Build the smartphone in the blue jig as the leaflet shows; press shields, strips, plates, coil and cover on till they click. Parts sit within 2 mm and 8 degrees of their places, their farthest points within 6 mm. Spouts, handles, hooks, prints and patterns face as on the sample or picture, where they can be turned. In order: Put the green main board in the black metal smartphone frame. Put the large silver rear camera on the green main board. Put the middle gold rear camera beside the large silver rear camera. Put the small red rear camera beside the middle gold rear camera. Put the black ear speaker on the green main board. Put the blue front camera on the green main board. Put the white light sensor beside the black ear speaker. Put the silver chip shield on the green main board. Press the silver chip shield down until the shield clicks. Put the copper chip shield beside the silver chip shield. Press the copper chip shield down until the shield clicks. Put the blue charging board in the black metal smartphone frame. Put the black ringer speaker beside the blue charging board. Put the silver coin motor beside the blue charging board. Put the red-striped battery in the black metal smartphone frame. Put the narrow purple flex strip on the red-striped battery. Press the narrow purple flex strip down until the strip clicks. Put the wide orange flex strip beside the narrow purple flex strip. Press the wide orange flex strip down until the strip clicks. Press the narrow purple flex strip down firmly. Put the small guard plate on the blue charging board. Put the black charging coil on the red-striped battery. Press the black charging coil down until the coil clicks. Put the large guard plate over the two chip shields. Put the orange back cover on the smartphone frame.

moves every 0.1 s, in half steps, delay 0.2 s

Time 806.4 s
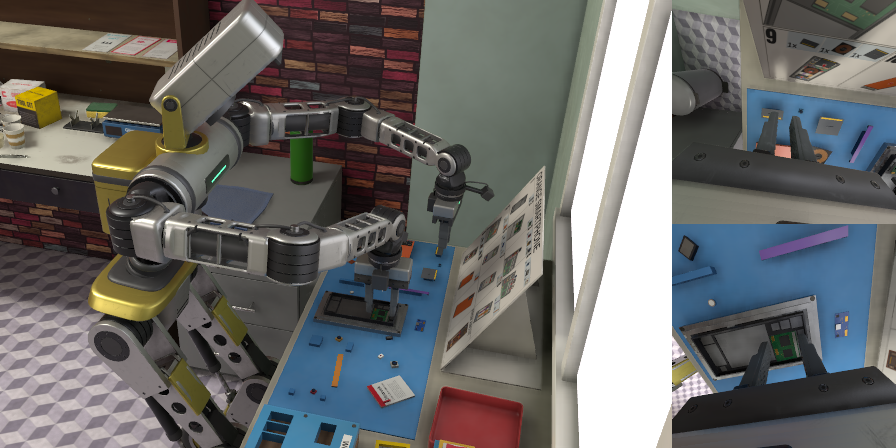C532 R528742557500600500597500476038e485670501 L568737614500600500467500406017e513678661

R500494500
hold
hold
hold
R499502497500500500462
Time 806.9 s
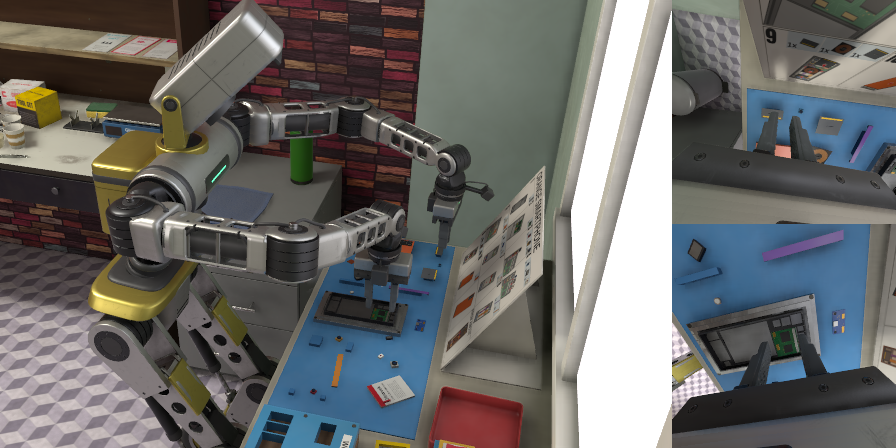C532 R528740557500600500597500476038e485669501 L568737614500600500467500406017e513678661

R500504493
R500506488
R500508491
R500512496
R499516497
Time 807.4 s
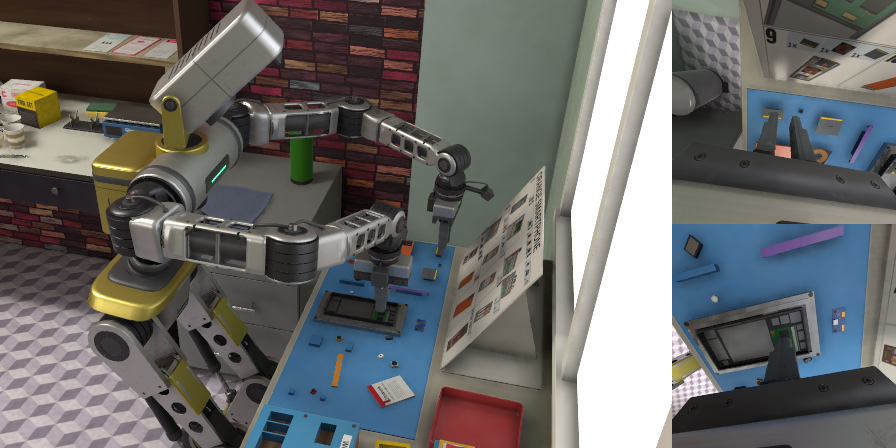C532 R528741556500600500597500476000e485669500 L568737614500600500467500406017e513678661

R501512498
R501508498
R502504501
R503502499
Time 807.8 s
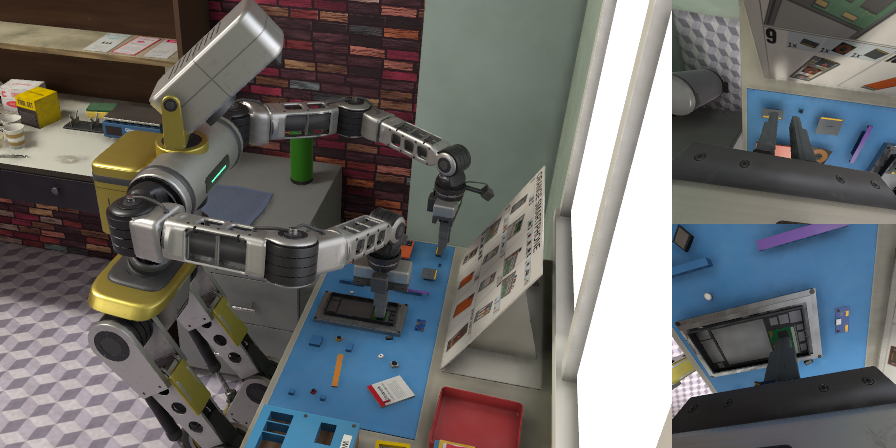C532 R528743555500600500597500476000e485670500 L568737614500600500467500406017e513678661

R503502499
R501500498
R500490500
R500478500
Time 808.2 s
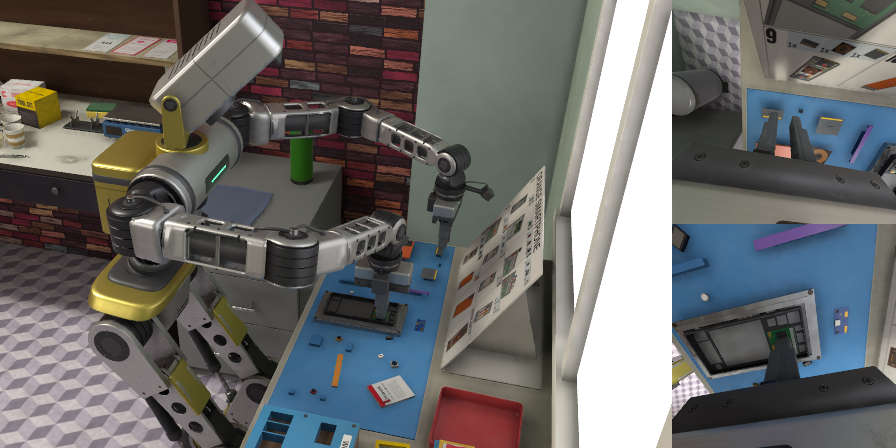C532 R528744555500600500597500476000e485671500 L568737614500600500467500406017e513678661

R500476500
R500482500
R500490500
hold
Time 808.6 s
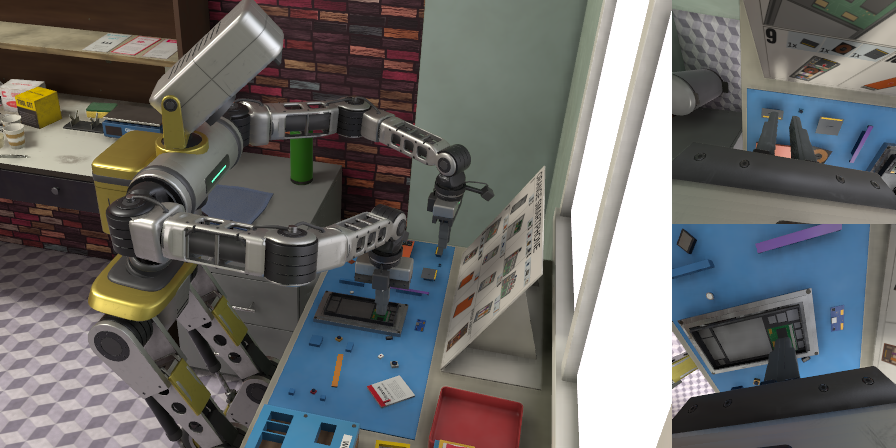C532 R528740555500600500597500476000e485669500 L568737614500600500467500406017e513678661

R500500500
hold
R500500496500498500524
R505494471500490500500
R509486440500478500500
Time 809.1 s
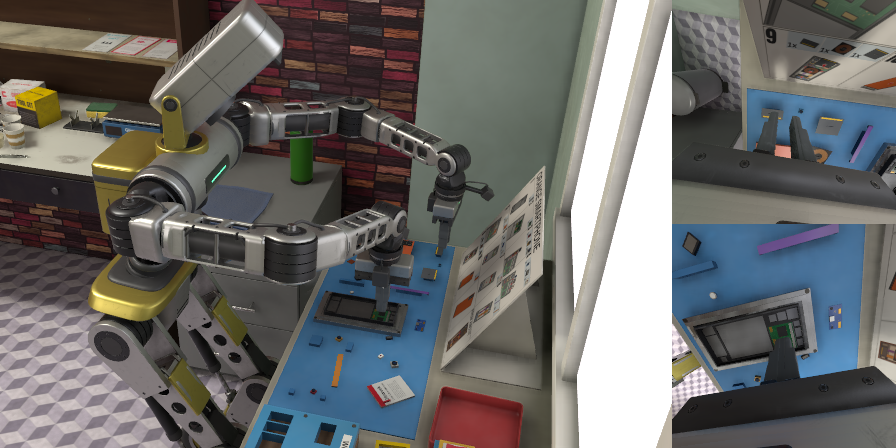C532 R528739555500600500597500476000e485668499 L568737614500600500467500406017e513678661

R512488415500472500500
R514498402500472500500
R517508397500472500500
R515516401500472500500e474502457
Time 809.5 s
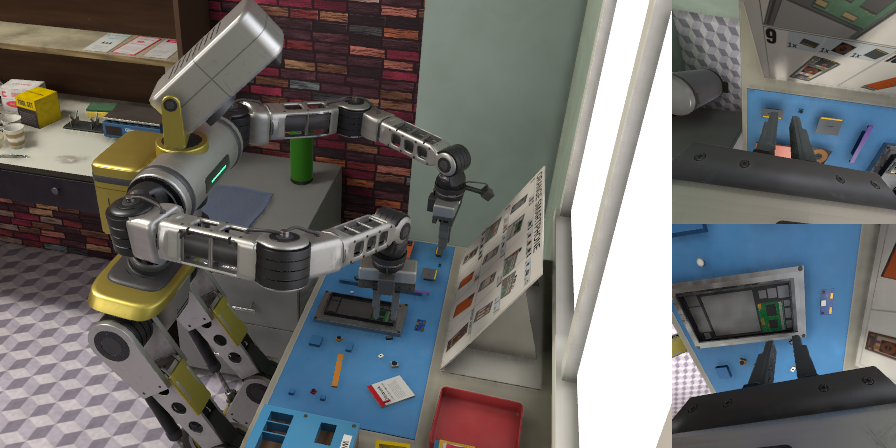C532 R530737541500600500600500491024e480668489 L568737614500600500467500406017e513678661

R511526424500472500500e482508471
R508530449500474500500
R503528474500482500500
R500522491
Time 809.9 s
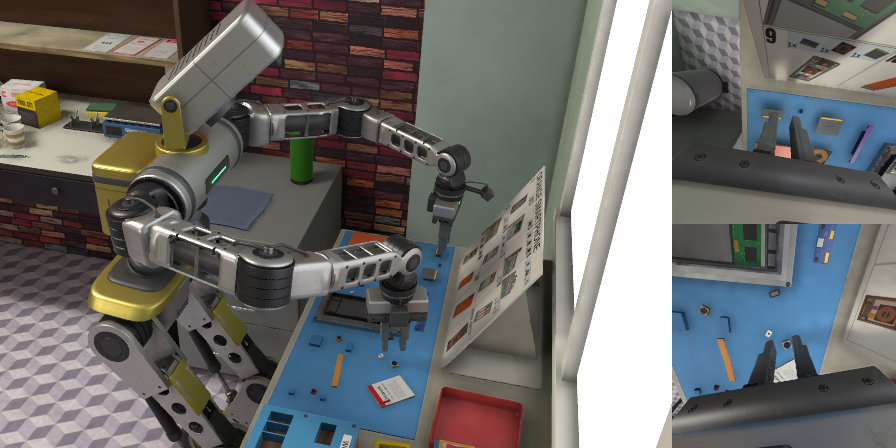C532 R533741523500600501599500512024e475670482 L568737614500600500467500406017e513678661

R500514500
R499512502
R500510500
R502506501
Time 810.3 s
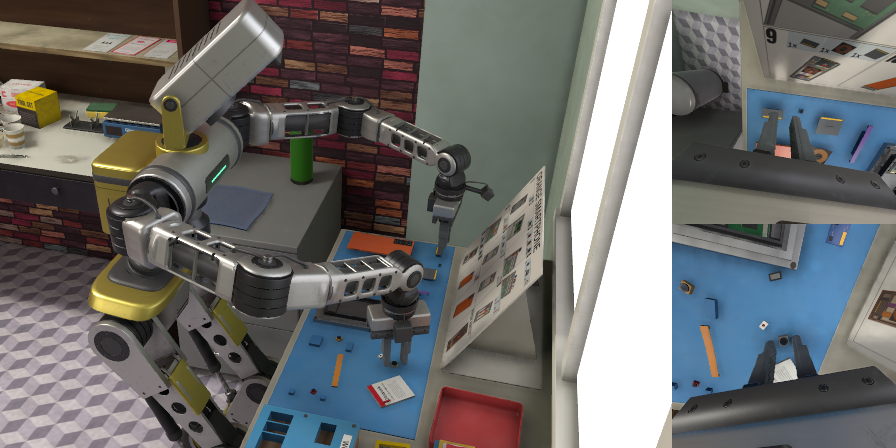C532 R533745521500600501599500517024e475672482 L568737614500600500467500406017e513678661

R502502501
hold
hold
R500500500500500500488
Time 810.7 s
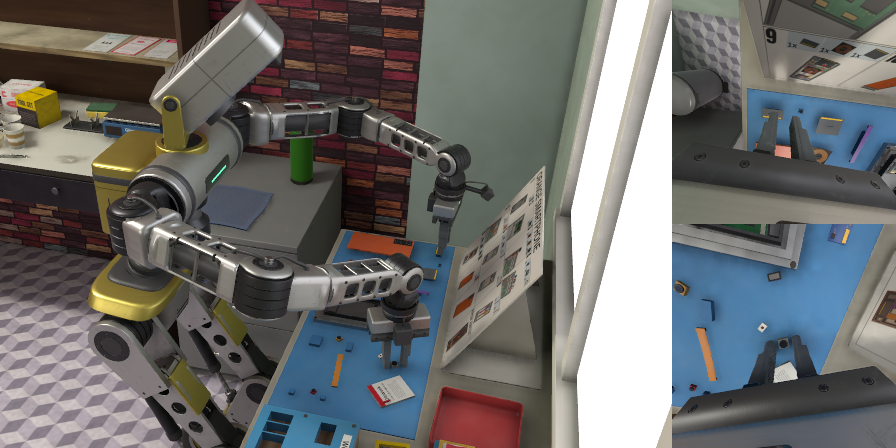C532 R533747521500600501599500517024e475672482 L568737614500600500467500406017e513678661

hold
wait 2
R500496500
R500488500
R500476516500506500500
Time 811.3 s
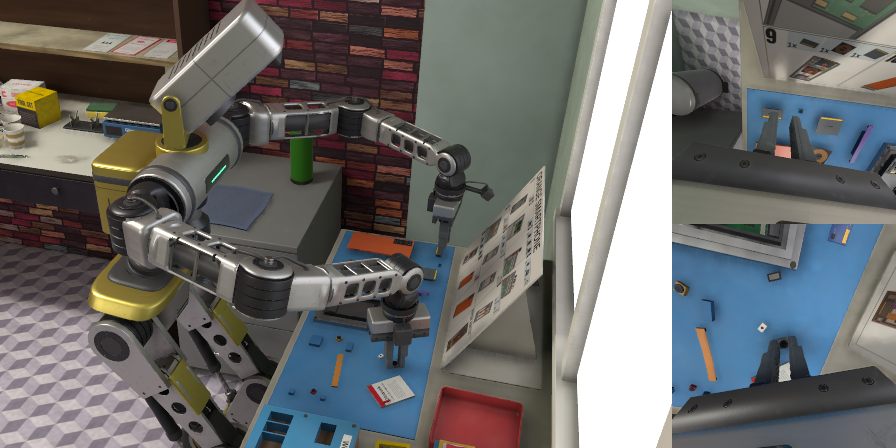C532 R533747521500600501599500517013e475672482 L568737614500600500467500406017e513678661

R498464545500518500500
R496462580500526500500
R495470605499528502500
R496484620499528502500
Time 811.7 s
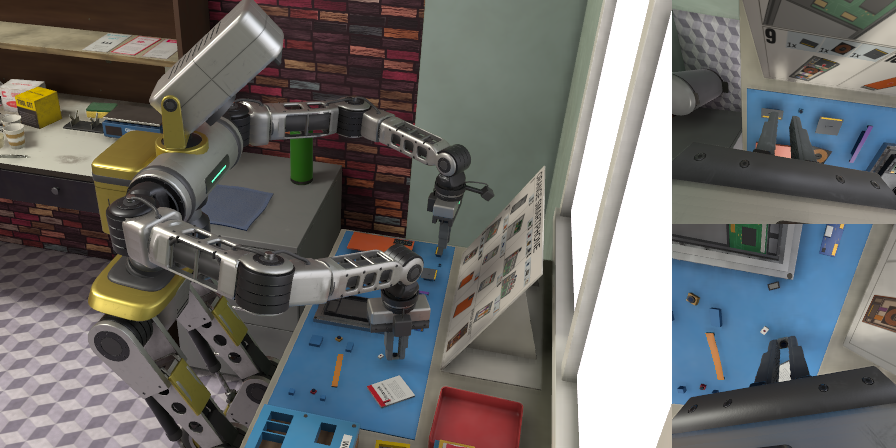C532 R533741527500600501600499509014e478669486 L568737614500600500467500406017e513678661

R496496624500528500500
R496504611500528500500
R497512586500528500500
R499516555501522498500
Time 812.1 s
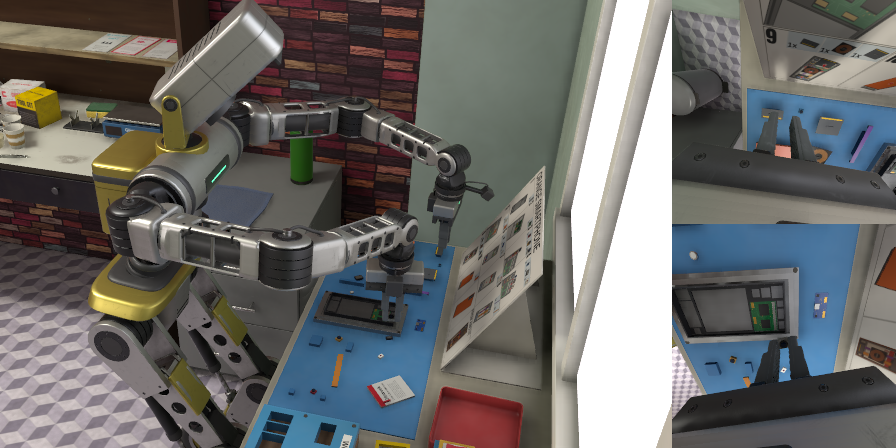C532 R533738549500600500600500491014e484668498 L568737614500600500467500406017e513678661

R499518525501512498500
R500514504
hold
hold
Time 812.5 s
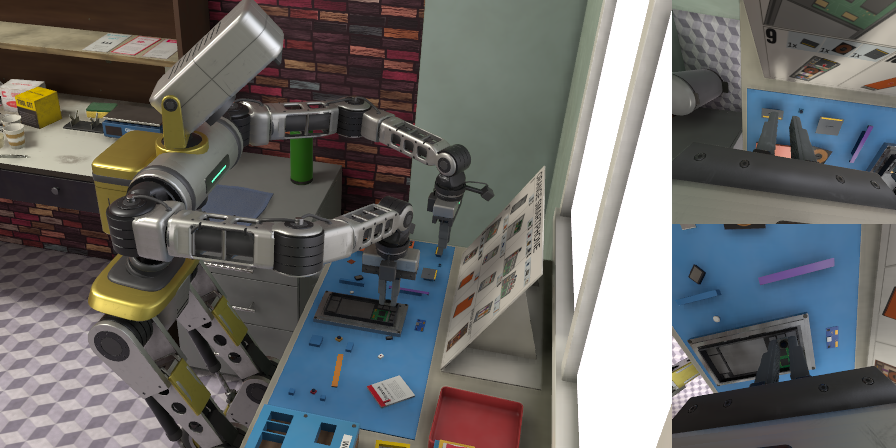C532 R532741562500600500597500475014e487670508 L568737614500600500467500406017e513678661

hold
R500504500
R500510500
hold
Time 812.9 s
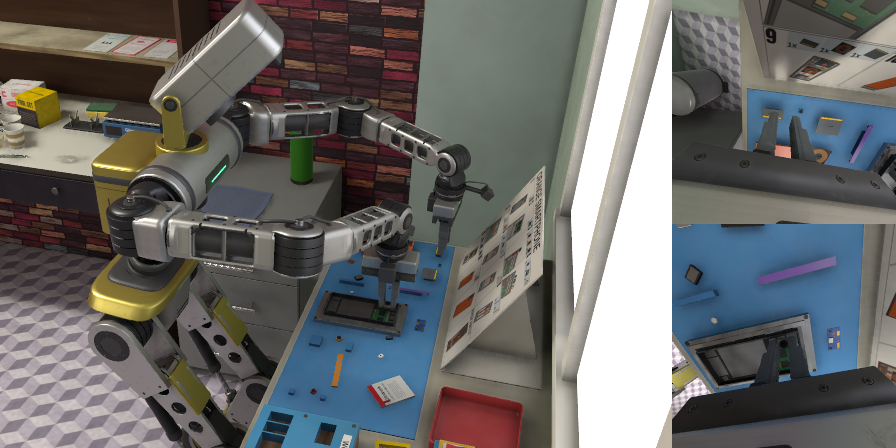C532 R532742562500600500597500475014e487671507 L568737614500600500467500406017e513678661

hold
hold
R500500500500500500503
hold
